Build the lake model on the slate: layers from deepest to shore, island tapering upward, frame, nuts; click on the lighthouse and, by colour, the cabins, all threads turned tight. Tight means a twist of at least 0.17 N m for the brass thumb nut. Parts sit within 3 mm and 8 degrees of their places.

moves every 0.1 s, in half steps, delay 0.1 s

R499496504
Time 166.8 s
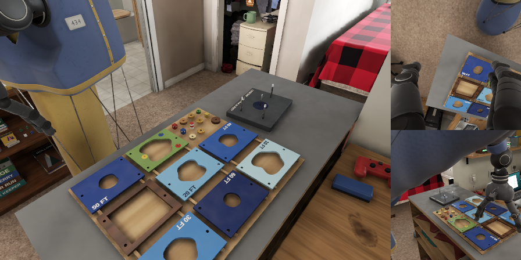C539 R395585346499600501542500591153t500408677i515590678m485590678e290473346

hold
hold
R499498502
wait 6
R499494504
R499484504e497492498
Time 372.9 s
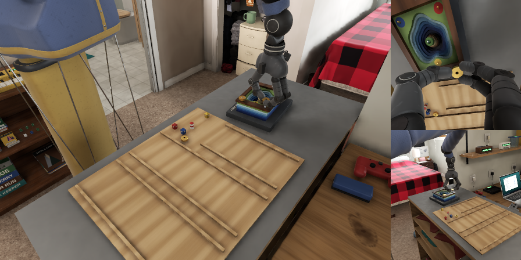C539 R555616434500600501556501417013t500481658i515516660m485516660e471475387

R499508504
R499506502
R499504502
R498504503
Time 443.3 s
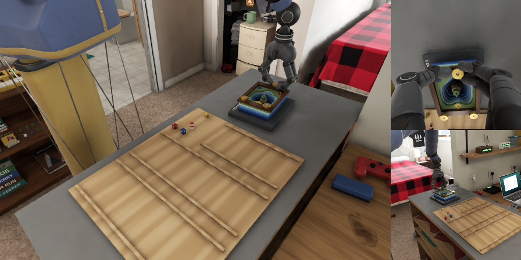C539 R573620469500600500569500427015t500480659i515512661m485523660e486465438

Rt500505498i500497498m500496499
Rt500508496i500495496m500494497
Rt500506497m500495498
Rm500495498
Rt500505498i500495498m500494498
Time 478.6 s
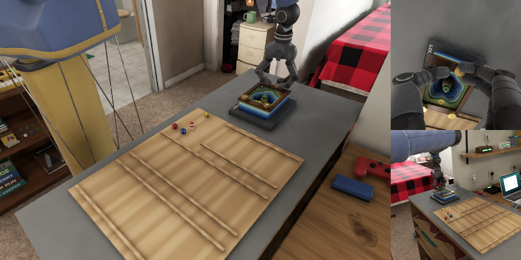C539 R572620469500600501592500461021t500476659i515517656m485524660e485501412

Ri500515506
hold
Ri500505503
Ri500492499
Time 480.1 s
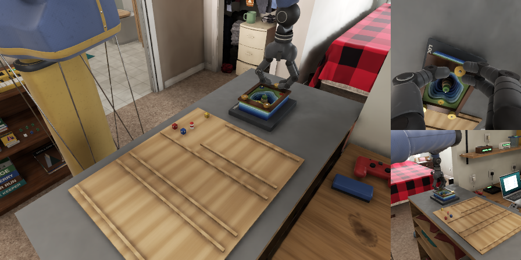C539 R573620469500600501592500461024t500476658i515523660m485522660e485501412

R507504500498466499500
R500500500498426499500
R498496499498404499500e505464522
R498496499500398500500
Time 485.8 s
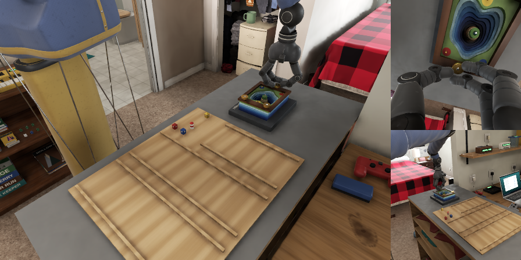C539 R576620469501600500411501545003t500484659i515521661m485497655e487488420

Rt500519488i500480489m500495497
hold
hold
hold
R491496499500502500500
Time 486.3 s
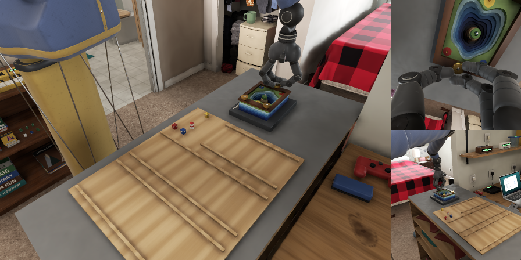C539 R576620469501600500410501543002t500485659i515521661m485497655e487488421

R489496498501504503500
R489498498501506503500
hold
R489498498499504502500
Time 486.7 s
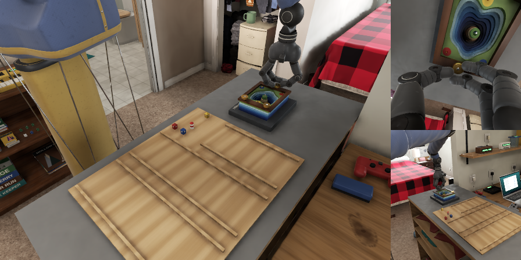C539 R576620469501600500410501545002t500485659i515521662m485497655e487488420

hold
hold
R497496501500500500500
hold
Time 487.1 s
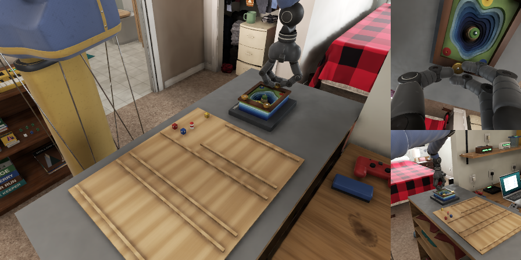C539 R576620469501600500410501545002t500485659i515521662m485497655e487488420

hold
hold
R499498502500500500500
hold
hold
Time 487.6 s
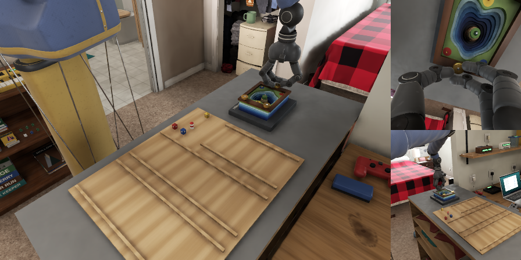C539 R576620469501600500410501544002t500485659i515521662m485497655e487488420

hold
R499498502500500500500
hold
hold
hold
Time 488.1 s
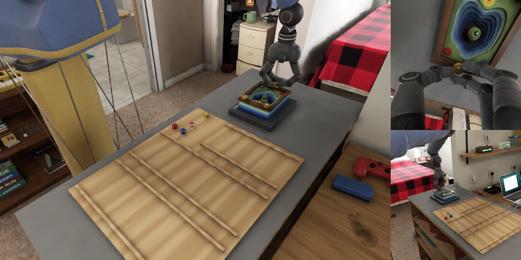C539 R576620469502600500410502543002t500485659i515522662m485498656e487488420

Rt500514491i500482491m500496497
Rt500506497i500493497m500499499
Rt500499500i500500501m500501500
Rt500498500i500502500m500502500
Rt500496500i500503500m500503500
Rt500495500i500504500m500504500
Rt500492500i500509499m500519503
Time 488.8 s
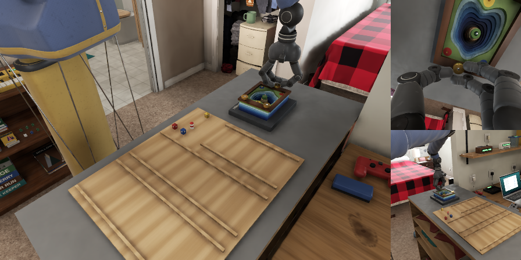C539 R576620469502600500410501544009t500481659i515525662m485501656e487488420

Ri500508498m500520503
Rt500497499i500502498m500516503
Ri500496499m500508502
Ri500493500m500504501
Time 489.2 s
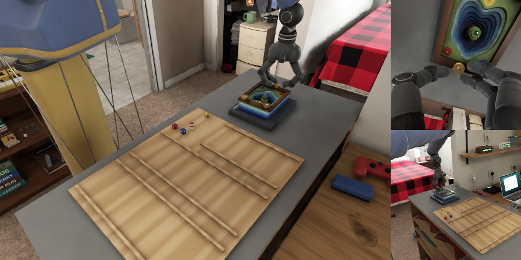C539 R576620469502600500410501544027t500476659i515531660m485519659e487488420

Ri500493500
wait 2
Ri500498500
hold
R500498500501504503500i500498500
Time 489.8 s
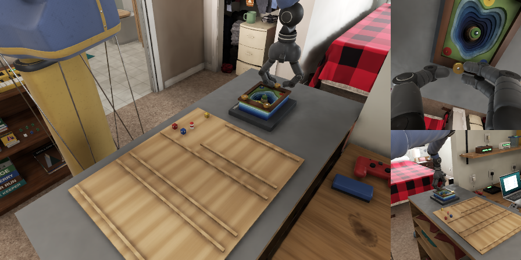C539 R576620469502600500410501544025t500476658i515524660m485522660e487488420

R500498500501506503500
hold
Ri500497499
hold
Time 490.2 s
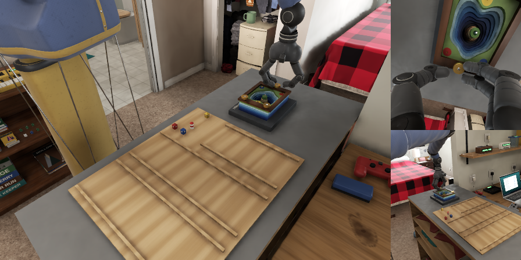C539 R576620469500600500411500546025t500476658i515524661m485522660e487489421

R497498501
R488498497
R481494492i500497499
R484484495i500499499
R491472499i500501500
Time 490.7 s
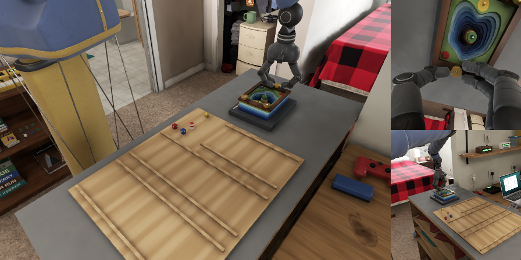C539 R574620468500600500411500546023t500476658i515521660m485522660e486488418

R486464496
R474462488
R453476474
R428490460
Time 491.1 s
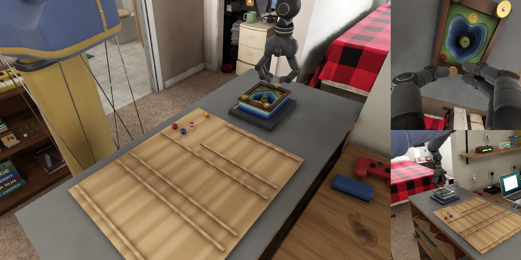C539 R570613465501600500411501546024t500476658i515522660m485522660e484482413

R409498450
R402500445e458484410
R408504447e459486420
R420508457
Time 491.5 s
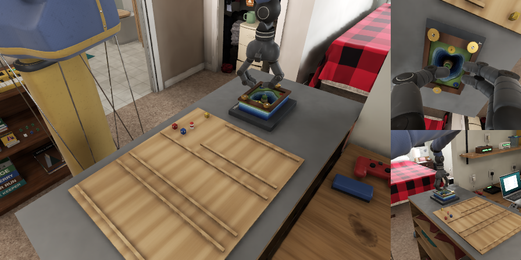C539 R550613454501600500411501546024t500476658i515522660m485522660e475478394

R445516474
R473518487
R489512498
hold
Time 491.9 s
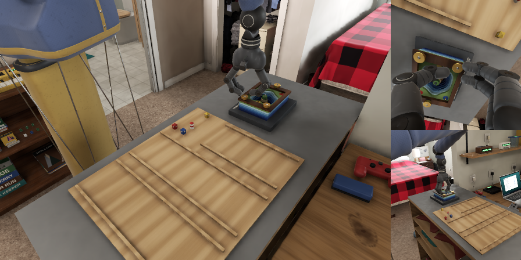C539 R540617448501600500411500546024t500476658i515522660m485522660e469478383

hold
hold
R499506502
R498514503
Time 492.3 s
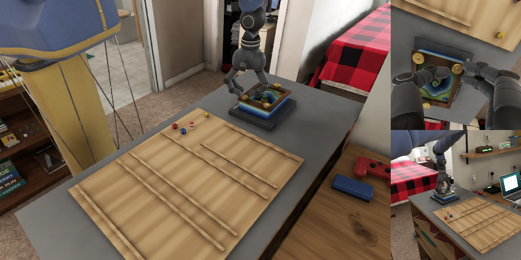C539 R540617448500600500411500546024t500476658i515522660m485522660e469478383

R498518503
R499516504
R498510503
hold
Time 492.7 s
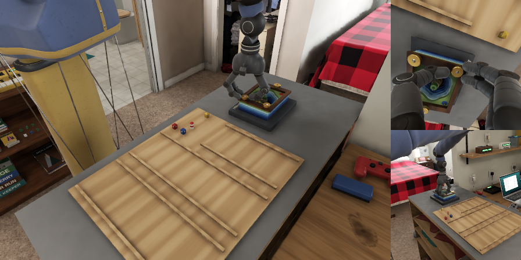C539 R540621448500600500411500546024t500476658i515522660m485522660e470481383

hold
Rt500504500i500496500m500496500
Rt500505500
Ri500495500m500496500
Rt500503500i500495500m500501500
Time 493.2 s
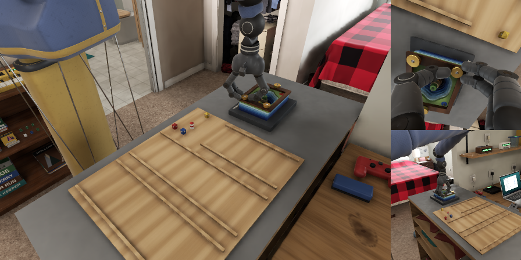C539 R540621448500600500411500546018t500479658i515519660m485520660e470481383

Rt500498500i500495500m500501500
Ri500495500
Rt500502499i500499499m500497499
Rt500505498i500497498m500495498
R501498503t500507497i500496497m500494498
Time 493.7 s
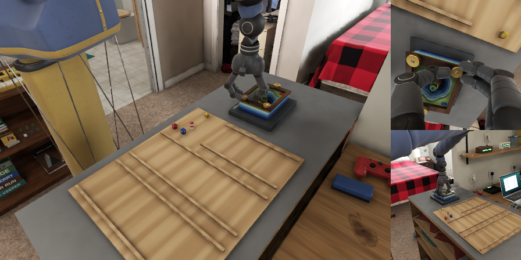C539 R539621448500600500411500546015t500480658i515515660m485519660e470481383

Rt500504498i500497498m500496498
Ri500497498
Rt500504498i500496498m500495498
Rt500505498i500495498
Rm500494498
hold
R499498502500502500500t500507497i500494497m500493497
R499498502500514500500t500511494i500490495m500489495
R499498502499526502500t500513492i500489494m500487494
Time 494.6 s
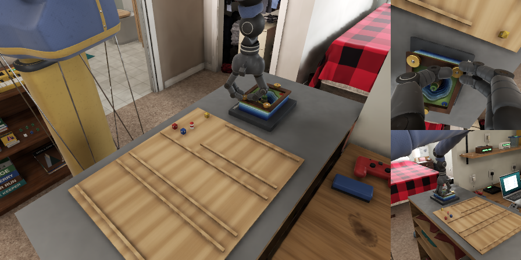C539 R540621448500600500412500548012t500482658i515514659m485518660e470481383

R499498502499530502500t500514492i500488494m500487494
R499496502500532500500i500488494m500487494
R499496502500532500500t500516491i500487493m500486493e499514494
R499498502500532500500
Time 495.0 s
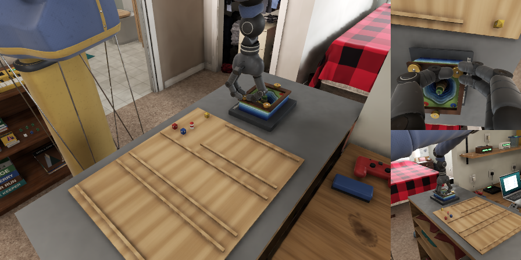C539 R540621448500600500426500567009t500483657i515513660m485517660e470484381

R498498503500532500500
R498498503502532501500
R498498503502524501500
R499498502500500500500
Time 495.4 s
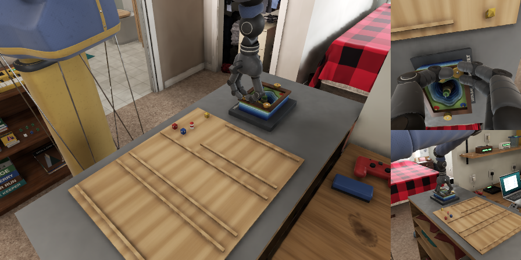C539 R539621448500600500442500582009t500484657i515512660m485518660e469487380

hold
hold
hold
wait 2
R499498504499504502500
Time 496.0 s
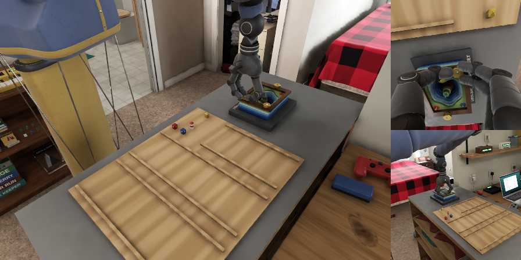C539 R539621448501600500440500580009t500484657i515512660m485518660e469487380

R499498504499506502500
R499498504502506501500
R499498504502506501500
Ri500489493m500484491
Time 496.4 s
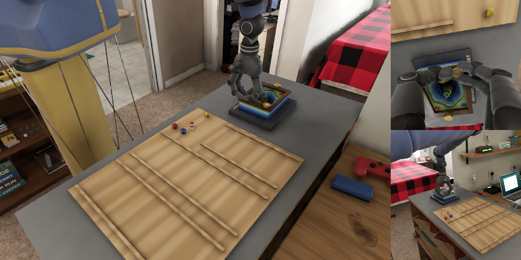C539 R539621448500600500443500582009t500484657i515512660m485518660e469487380

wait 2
Rt500508496i500494497m500491496
Rt500501500i500499500m500499500
Rt500498500i500502500m500501500
Rt500497500i500503500m500502500
Rt500496500i500504500m500503500
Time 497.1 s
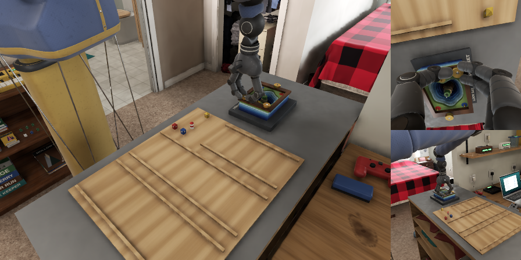C539 R539621448500600500444500583012t500482658i515512660m485520660e469487380

Rt500494501i500510500m500505500
Ri500511500m500506500
Ri500510500m500502500
Ri500503500m500499500
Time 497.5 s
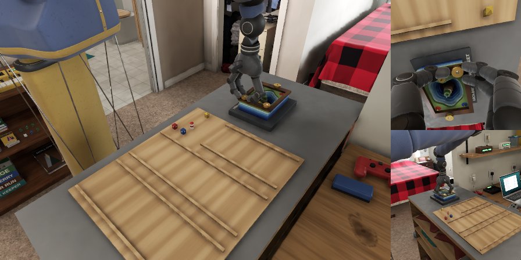C539 R540621448500600500444500583025t500476658i515522660m485525660e469487380

Ri500499500
Rm500498500
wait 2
R499486502t500501500
R497472501t500503499i500498499m500498499
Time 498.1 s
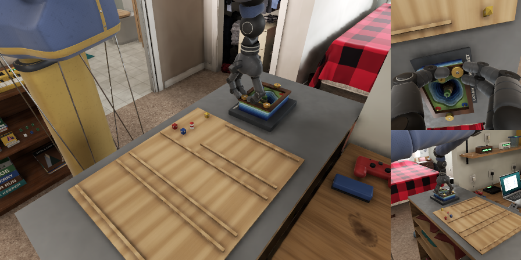C539 R539621448500600500444500583025t500475659i515523660m485523660e469487380

R487456498t500501500i500499500m500499500
R473452494t500502499i500497499m500497499
R447464482t500501500i500500501m500499500
R422484473500498500500t500500501m500500501e459482447
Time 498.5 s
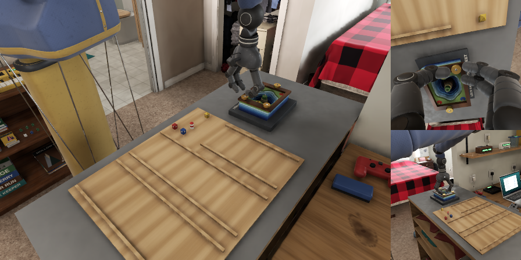C539 R537613447500600500444500583022t500477658i515521659m485521660e466482377

R405494466500496500500t500499501m500501501
R397498464
R392500460499498502500
R394504461e441500437
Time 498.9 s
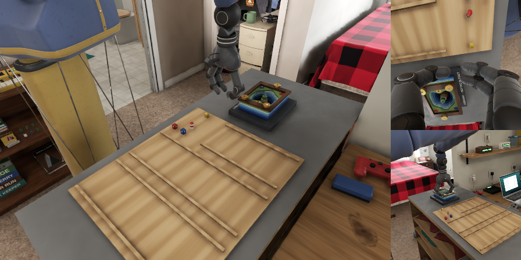C539 R517611440501600500443500582022t500477659i515522660m485521660e455479363

R403520465501498503500e447508446
R418538472
R441558480499498502500
R466566490
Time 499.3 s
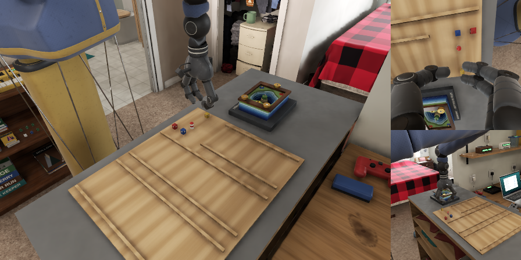C539 R496616432501600500441500581022t500477659i515522660m485521660e443481351

R485554497
R494532501
R498512503
hold
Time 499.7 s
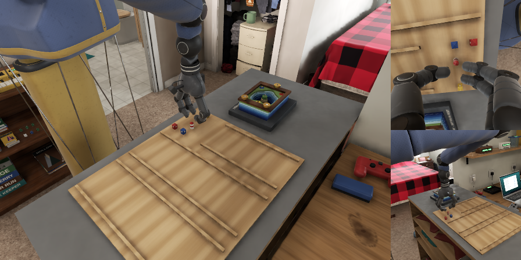C539 R491628430500600500441500581022t500477659i515522660m485521660e443490349

R498498503
hold
hold
hold
hold
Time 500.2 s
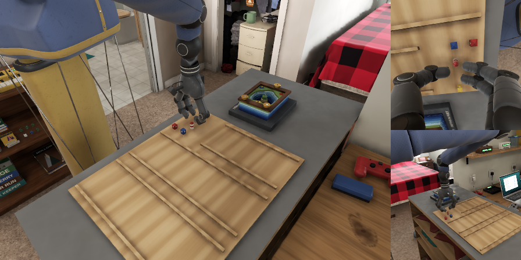C539 R491628430500600500441500581022t500477659i515522660m485521660e443490349

R502496504
hold
R499498504
hold
hold
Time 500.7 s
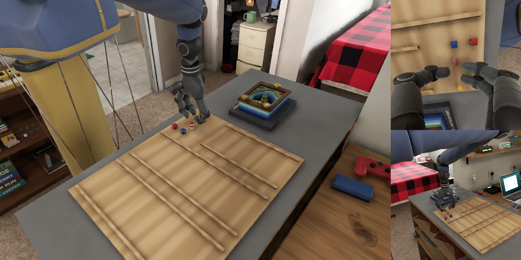C539 R491628430500600500441500581022t500477659i515522660m485521660e443490349

R500508500
R501520498e499516497
R500528500e501520498
R499528502500500500500e505520503
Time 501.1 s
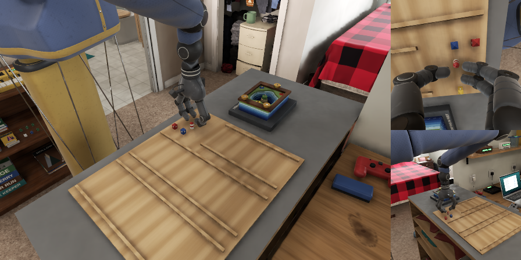C539 R492632430500600500441500581022t500477659i515522660m485521660e444492350

R499522502
R499514502t500505500i500496500m500495500
R498508503i500495500
Rt500505500i500495500m500495500
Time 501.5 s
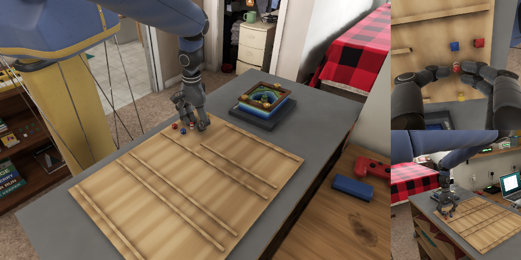C539 R492636430500600500441500581018t500479659i515520660m485519660e445495350

Rt500504500i500495500m500495500
R499496502i500495500m500495500
Rt500503500i500495500m500495500
Rt500504500i500495500m500495500
